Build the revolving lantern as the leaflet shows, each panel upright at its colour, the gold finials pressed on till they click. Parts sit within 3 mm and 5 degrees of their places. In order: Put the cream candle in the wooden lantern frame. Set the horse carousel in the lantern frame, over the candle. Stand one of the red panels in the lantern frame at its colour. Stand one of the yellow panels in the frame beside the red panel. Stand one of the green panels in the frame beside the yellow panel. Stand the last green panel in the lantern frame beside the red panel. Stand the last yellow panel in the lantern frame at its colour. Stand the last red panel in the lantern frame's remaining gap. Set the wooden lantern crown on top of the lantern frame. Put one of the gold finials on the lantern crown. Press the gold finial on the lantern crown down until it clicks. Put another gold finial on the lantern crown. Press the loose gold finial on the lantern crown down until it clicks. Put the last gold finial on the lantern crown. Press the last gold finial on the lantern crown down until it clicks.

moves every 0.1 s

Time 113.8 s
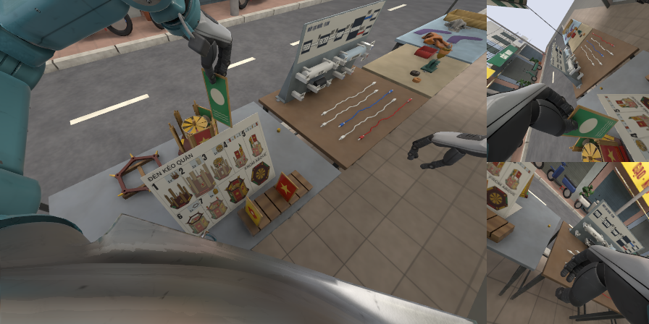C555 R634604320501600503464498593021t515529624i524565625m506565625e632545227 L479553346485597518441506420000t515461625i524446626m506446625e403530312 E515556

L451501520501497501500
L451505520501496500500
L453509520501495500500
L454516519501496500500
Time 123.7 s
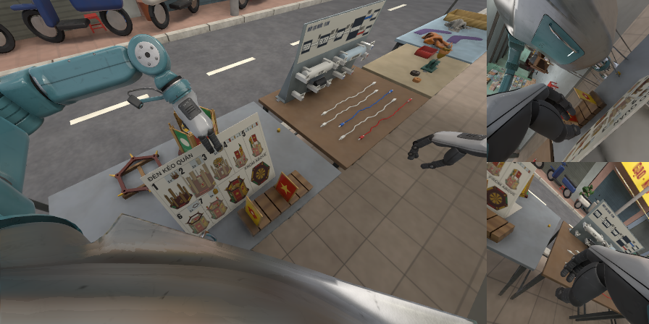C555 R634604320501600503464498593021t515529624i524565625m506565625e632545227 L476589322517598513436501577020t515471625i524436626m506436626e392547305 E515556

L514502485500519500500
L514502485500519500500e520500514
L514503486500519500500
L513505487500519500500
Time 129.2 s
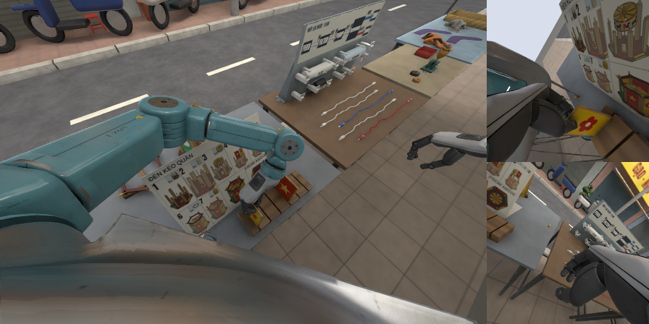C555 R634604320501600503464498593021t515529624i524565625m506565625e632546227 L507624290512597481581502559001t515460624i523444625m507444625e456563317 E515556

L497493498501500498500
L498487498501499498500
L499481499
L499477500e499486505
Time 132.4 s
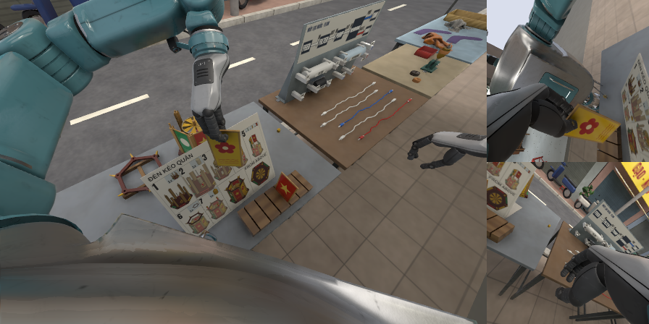C555 R634604320501600503464498593021t515529624i524565625m506565625e632545227 L486564312523597497507502600001t515460624i524444626m507445625e417534319 E515556

L483475519500481500500
L482478520500481500500
L480482522499482500500
L478486524500482500500
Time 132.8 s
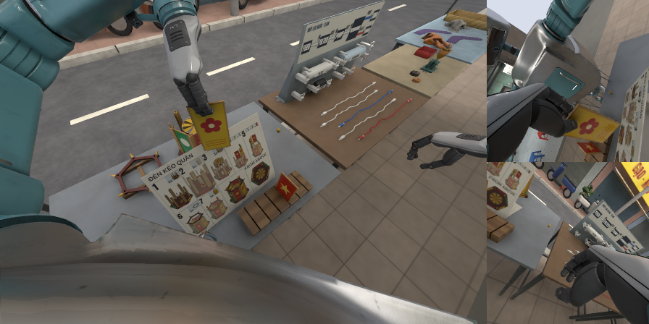C555 R634604320501600503464498593021t515529624i524565625m506565625e632546227 L478555322523597502480502598001t515460624i524444626m507445625e408531315 E515556

L476492526500481500500
L475496528500481500500
L474499529500481500500
L474500530500481500500e484498490
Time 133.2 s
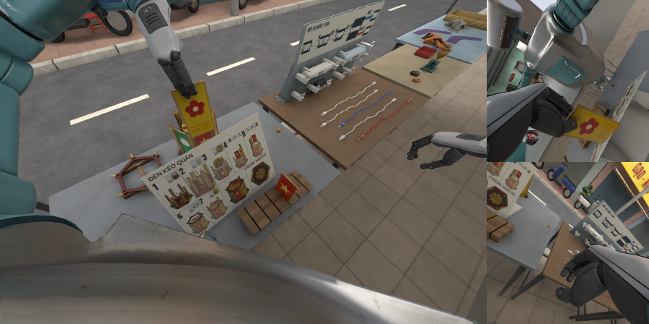C555 R634604320501600503464498593021t515529624i524565625m506565625e632545227 L467553334522597509453503588001t515460624i524444626m507445625e400531311 E515556

L474500529500482500500e486497490
L474500529500482500500
L475501529500481500500
L475503529500481500500
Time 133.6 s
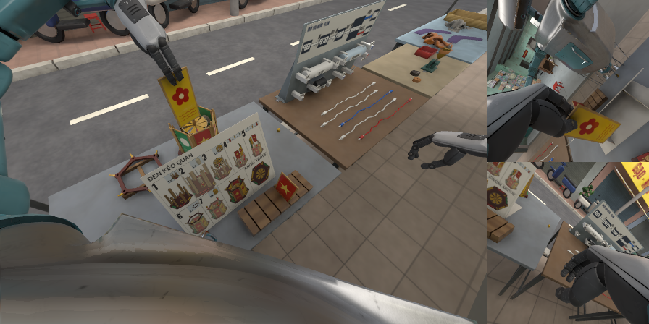C555 R634604320501600503464498593021t515529624i524565625m506565625e632545227 L456553347519597514430504571001t515460624i524444626m507445625e395530307 E515556

L475506529500481500500
L475509528500481500500
L476512527501482500500
L477513527501482500500
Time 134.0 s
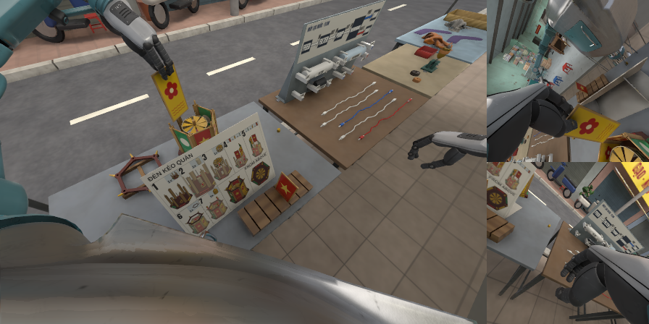C555 R634604320501600503464498593021t515529624i524565625m506565625e632545227 L445558359515597519413504550001t515460624i524444626m507445625e392532305 E515556

L477515527500481499500
L477517526500481499500t501495499i500503499e494501495
L477518526501481500500e495501496
L477518526501481500500
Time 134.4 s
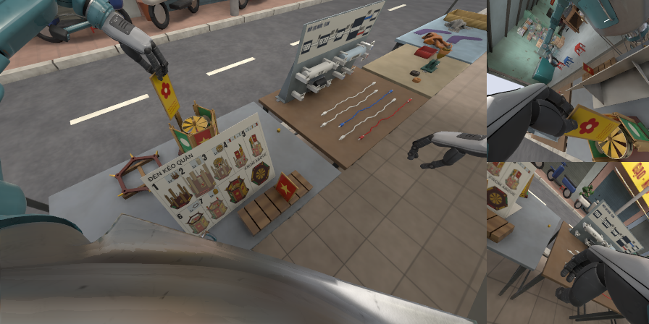C555 R634604320501600503464498593021t515529624i524565625m506565625e632545227 L434565371510597522403505523001t515460624i524445626m507445625e390533303 E515556

L478519526500482500500
L479518525500482500500
L483515520501485500500
L487511514501489500500
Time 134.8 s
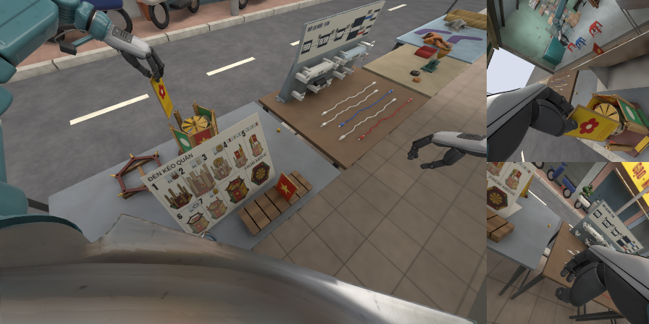C555 R634604320501600503464498593021t515529624i524565625m506565625e632545227 L426572380505597524400505500001t515460624i524445626m507444625e390536303 E515556

L493505508
hold
hold
hold
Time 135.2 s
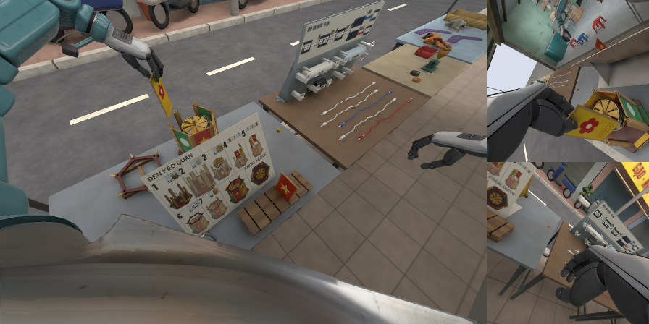C555 R634604320501600503464498593021t515529624i524565625m506565625e632545227 L425573382504597524400505497001t515460624i524445626m507444625e390536304 E515556

hold
hold
hold
hold
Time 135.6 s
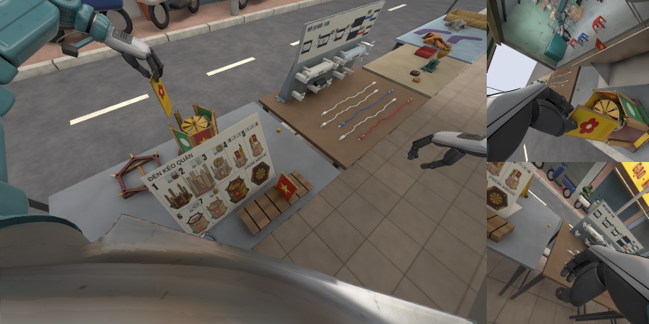C555 R634604320501600503464498593021t515529624i524565625m506565625e632545227 L425573382504597524400505497001t515460624i524445626m507444625e390536304 E515556

L499506500499499499500
L499512500498499499500
L499515501498500499500
L499514501
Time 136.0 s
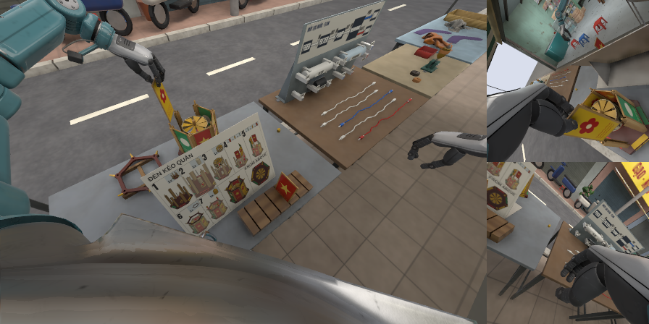C555 R634604320501600503464498593021t515529624i524565625m506565625e632545227 L424578382505597522400506496001t515460624i524445626m507444625e391538304 E515556

L500513500499500499500
L500511499
L500511500
L499509500
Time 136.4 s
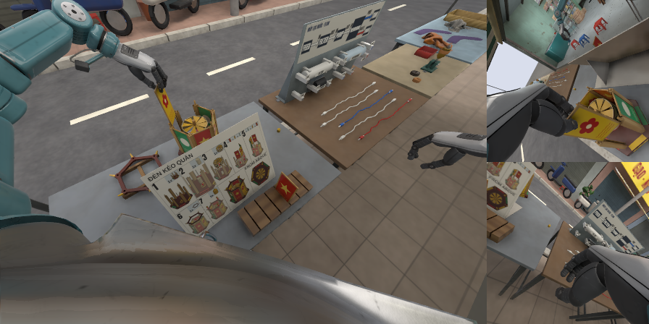C555 R634604320501600503464498593021t515529624i524565625m506565625e632545227 L424583382506597522400507496001t515460624i524445626m507444625e391540304 E515556

L500506500
hold
hold
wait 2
L500509500
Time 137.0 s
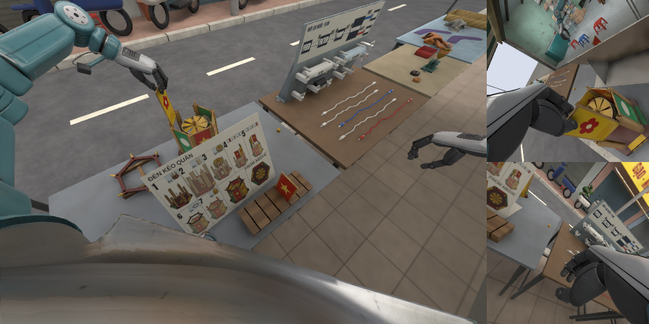C555 R634604320501600503464498593021t515529624i524565625m506565625e632545227 L424584382506597522400507496001t515460624i524445626m507444625e391541304 E515556

L500520500
L499527500
L499529500500501500500
L500532500e504509502
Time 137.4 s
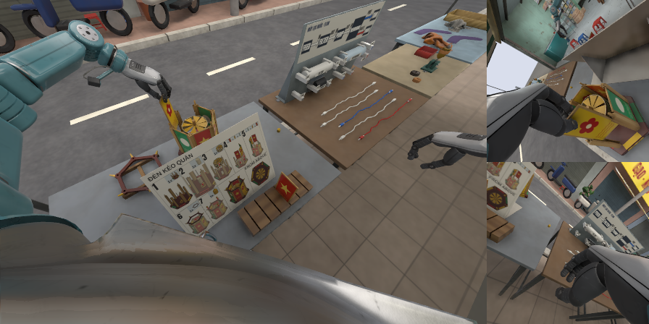C555 R634604320501600503464498593021t515529624i524565625m506565625e632545227 L424594382506597521400507497001t515460624i524445626m507444625e391545304 E515556

L501534500e504509502
L500535500
L500534500
L500531500
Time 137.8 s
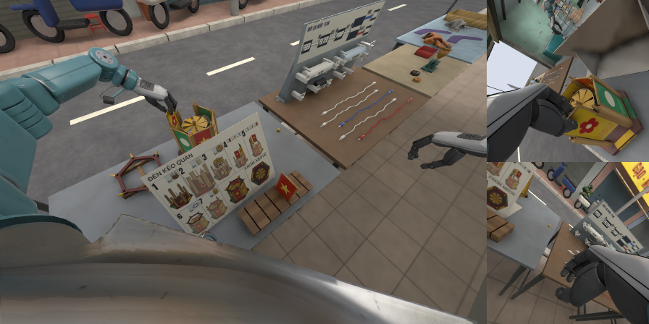C555 R634604320501600503464498593021t515529624i524565625m506565625e632545227 L424609382506597521400507497001t515460624i524445626m507444625e394550305 E515556

L500527500
L500520499
L500515499
L499512500
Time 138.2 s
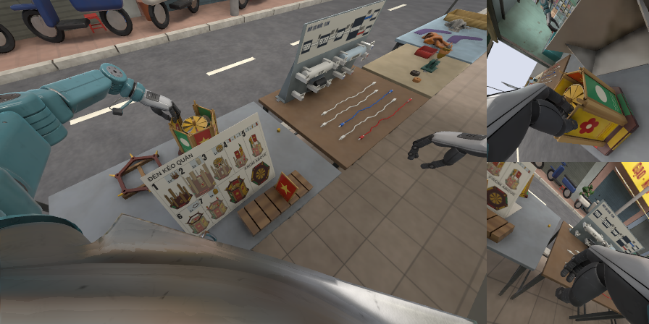C555 R634604320501600503464498593021t515529624i524565625m506565625e632545227 L424618381506597521400507497001t515460624i524445626m507444625e396554306 E515556

L500511500
L500506500
L500502500
hold
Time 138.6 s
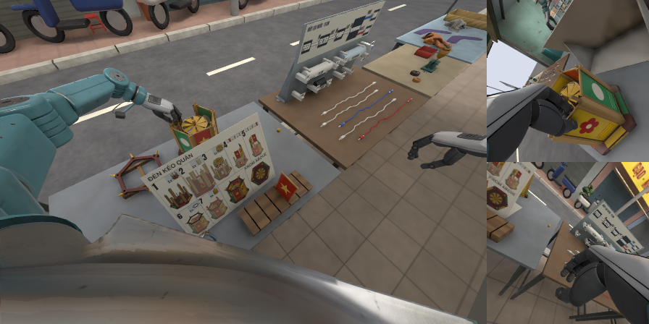C555 R634604320501600503464498593021t515529624i524565625m506565625e632545227 L424621382506597522400507497000t515460624i524445626m507444625e397556307 E515556

hold
Lt501496499i499502499m499502499
L500500500t500499500i500501500m500501500
L500499500t500501500i500499500m500499500
L500498500t500501500i500498500m500498500
L500492500t500502500i500498500m500498500
L500486501t500503500i500497500m500497500
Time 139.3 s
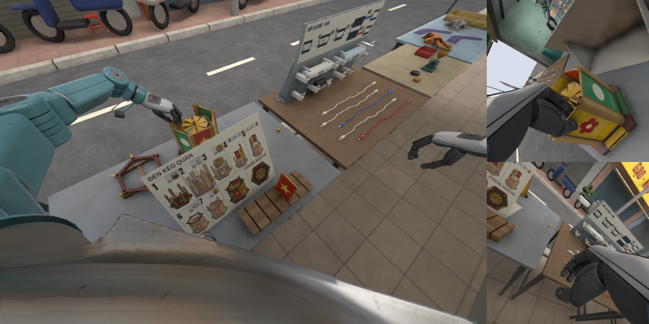C555 R634604320501600503464498593021t515529624i524565625m506565625e632545227 L424620381506597522400507497004t515462625i524443626m507443626e396555306 E515556

L500482501t500506500i500495500m500495500
L500480500t500508500i500493500m500494500
L500481499i500495500
L500484500
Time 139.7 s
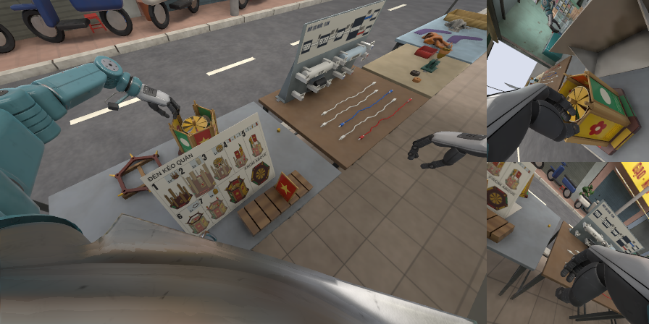C555 R634604320501600503464498593021t515529624i524565625m506565625e632545227 L424612381506597522400507497017t515469625i524437626m507437626e394552305 E515556

L500491500
Li499500500
hold
hold
L510494494499498500500e493492496
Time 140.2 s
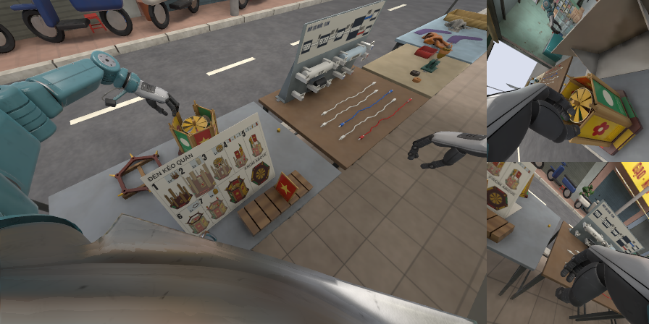C555 R634604320501600503464498593021t515529624i524565625m506565625e632545227 L424609381506597522400507497019t515470625i524436626m507436626e393551305 E515556

L522487487499496501500
L532481480498495501500
L538478476497494500500
L542476475498494500500
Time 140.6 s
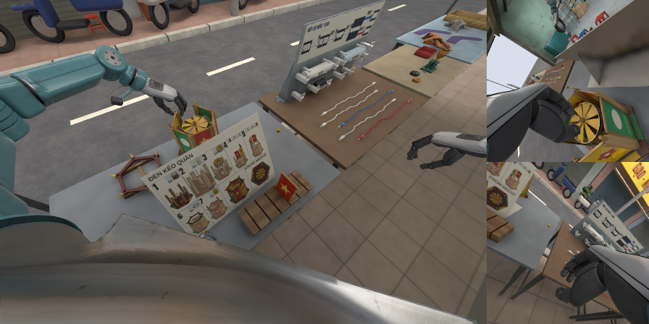C555 R634604320501600503464498593021t515529624i524565625m506565625e632546228 L437602374503598519401506489019t515470625i523436626m507436626e387546300 E515556

L543476474498494500500
L544478473497494500500
L544481473497493500500e500489501
L545485473497493499500e504491505
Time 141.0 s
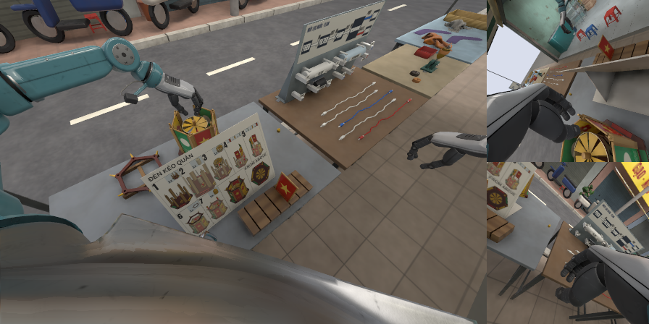C555 R634604320501600503464498593021t515529624i524565625m506565625e632546227 L455593363501599517402504480019t515470625i523436626m507436626e385541298 E515556

L546488472497494499500e507493508
L547494471497494500500e511495512
L547498471497493500500e515496515
L547499472496493499500
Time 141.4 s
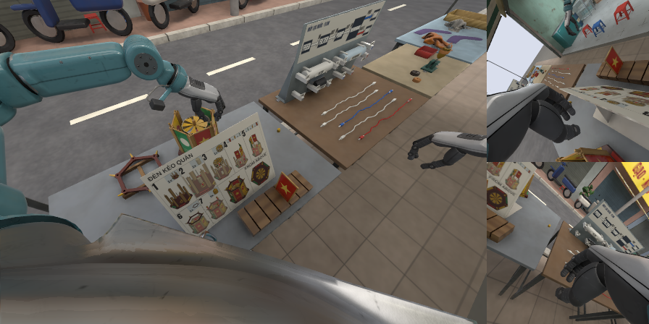C555 R634604320501600503464498593021t515529624i524565625m506565625e632545227 L475590350499599513405503470019t515470625i523436626m507436626e390539303 E515556

L547500472497493499500
L547502471497493499500
L546503471497493500500
L545508472497493500500
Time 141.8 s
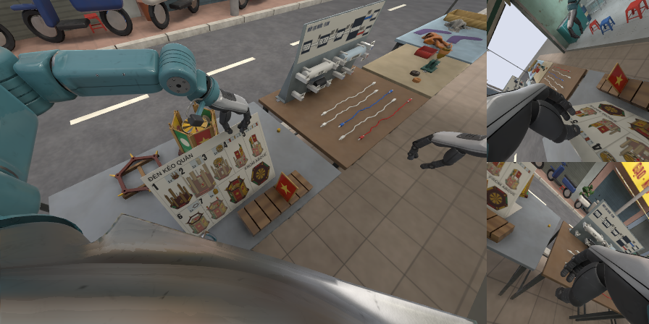C555 R634604320501600503464498593021t515529624i524565625m506565625e632545227 L495590338498600509408502461019t515470625i523436626m507436626e402539312 E515556

L545514473497493499500e540507520
L543520473497493499500e542512517
L542523474498493499500e544518514
L540527475498493499500e545520511
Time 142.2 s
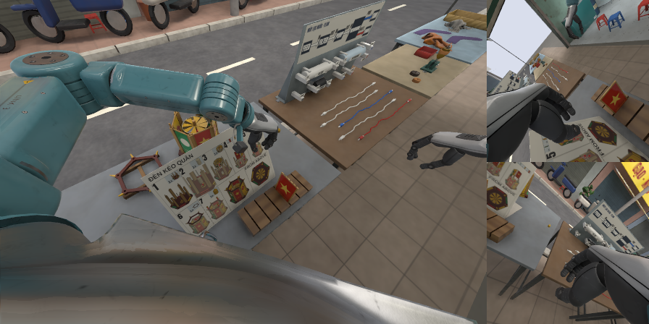C555 R634604320501600503464498593021t515529624i524565625m506565625e632546228 L514598326498600505412501452019t515470625i523436626m507436626e421545320 E515556

L539529476497494499500
L539528476497494499500
L538527477498494499500
L530523481499495499500
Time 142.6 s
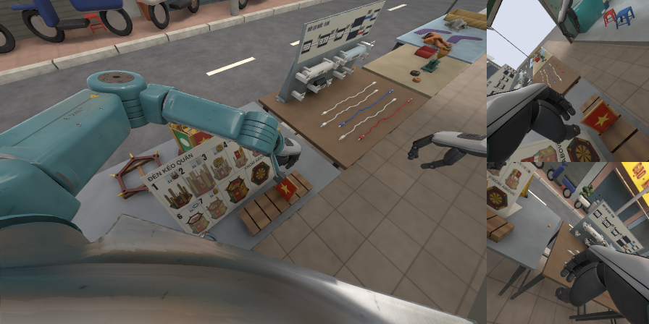C555 R634604320501600503464498593021t515529624i524565625m506565625e632545227 L531610316499600501417500444019t515470625i523436626m507436626e441554322 E515556

L521517486499496499500
L511508493
L504502498
hold
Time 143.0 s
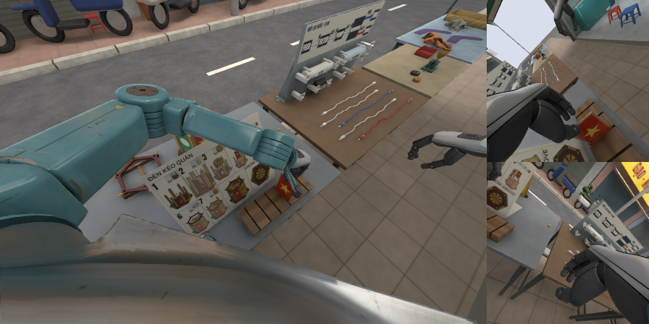C555 R634604320501600503464498593021t515529624i524565625m506565625e632545227 L537615312500600500419500441019t515470625i523436626m507436626e447559320 E515556

hold
hold
L500506500t500497499i500502499m500502499
L501512500499500501500t500493499i500504499m500504499
L501515499t500497500i500502500m500501500
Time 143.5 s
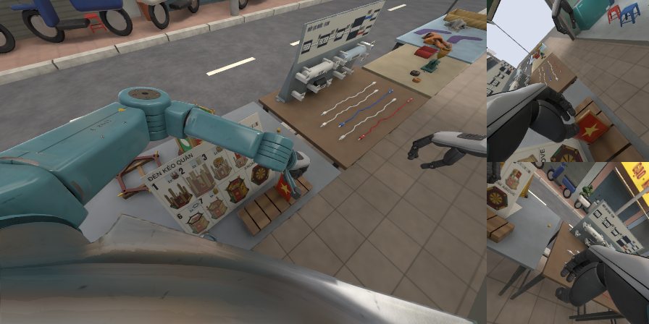C555 R634604320501600503464498593021t515529624i524565625m506565625e632545227 L537618312499600499419499441013t515467624i523438625m507439625e448560320 E515556

L501514499t500495499i500502500m500502499
L500514500500501500500t500502500i500500501m500500501e501504498
L500512500
L500507500t500503501m500500501
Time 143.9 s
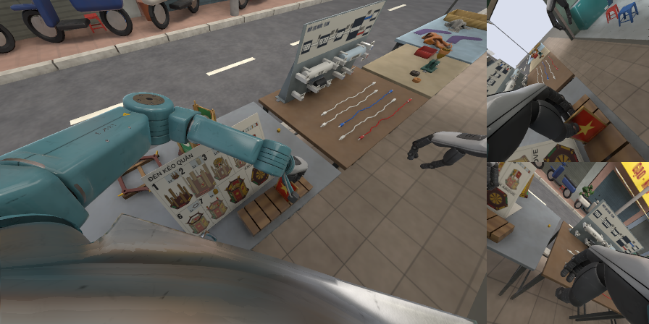C555 R634604320501600503464498593021t515529624i524565625m506565625e632545227 L537623312499600499419499441013t515466624i524439626m507439626e448563319 E515556

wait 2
Li500500499
Lt500496500i500505500m500504500
Lt500494500i500506500m500506500
Lt500494500m500506500
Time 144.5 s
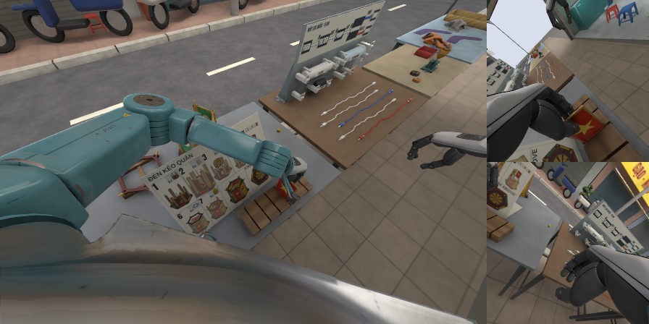C555 R634604320501600503464498593021t515529624i524565625m506565625e632545227 L537624312499600499419499441008t515465625i524442626m507442626e448563319 E515556

Lt500494499i500507499m500506499
Lt500495500i500506500m500506500
Lt500499499i500502499m500502499
Lt500494498i499502498m499502498
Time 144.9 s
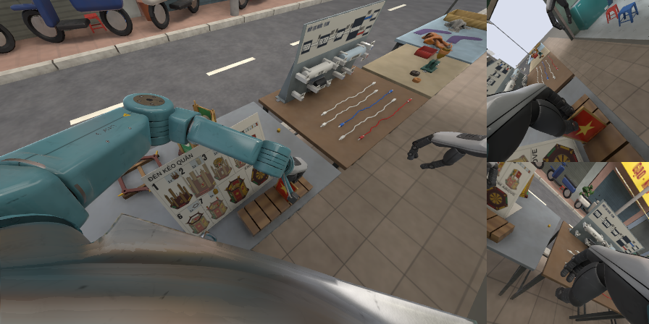C555 R634604320501600503464498593021t515529624i524565625m506565625e632545227 L537624312499600499419499441001t515463625i524447626m507447626e448563319 E515556

Lt501492497
Lt501491498i499503499m500503499
L500499500t501493498
L499496499m500504499
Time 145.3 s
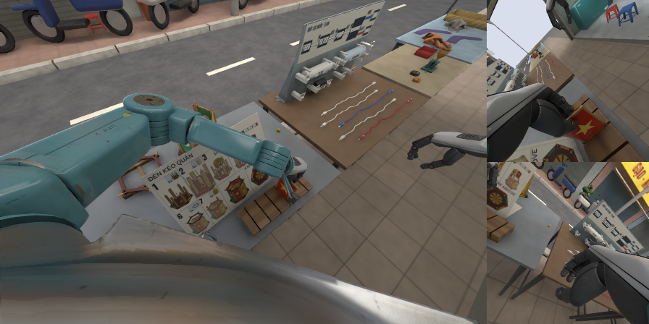C555 R634604320501600503464498593021t515529624i524565625m506565625e632545227 L537624312499600499419499441000t515461624i524446626m507446626e448563319 E515556

L498493498501499499500
L498487499
L499481500
L500477500
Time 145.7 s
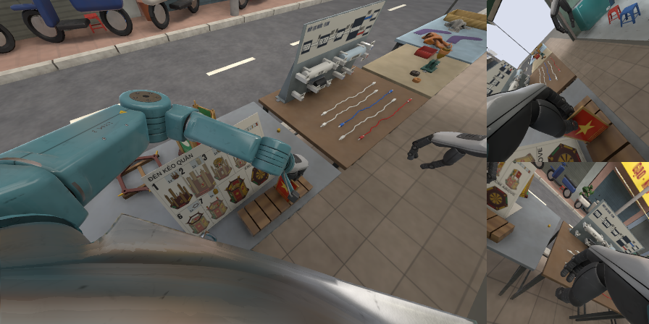C555 R634604320501600503464498593021t515529624i524565625m506565625e632545227 L537618311500600500419500441000t515461624i524446626m507446626e447561320 E515556

L500476500
L500476500
L500479500e501485504
L500488500
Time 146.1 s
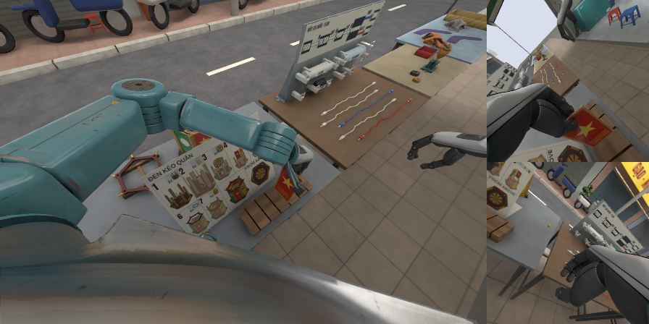C555 R634604320501600503464498593021t515529624i524565625m506565625e632545227 L537608311500600500419500441000t515461624i524446626m507446626e447555321 E515556

hold
hold
L494489505500497500500
L488478511500493500500
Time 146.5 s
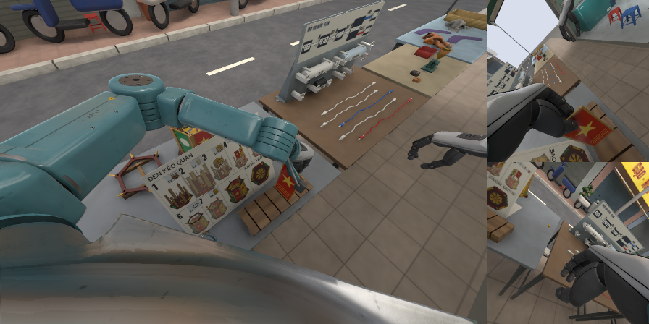C555 R634604320501600503464498593021t515529624i524565625m506565625e632545227 L536606312500600500420500439000t515461624i524446626m507446626e446553322 E515556

L481467516500489500500
L477461520501487500500
L476457521501487500500e481473503
L476457521501486500500e482472502
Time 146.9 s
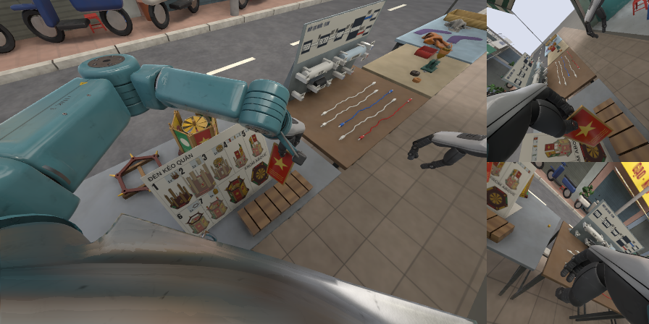C555 R634604320501600503464498593021t515529624i524565625m506565625e632545227 L527590320500600501432501426000t515461624i524446626m507446626e439545323 E515556

L476457521500486500500e484474500
L476457522500486500500e483476499
L475457522501486500500e483476498
L474458522501486500500e485475496
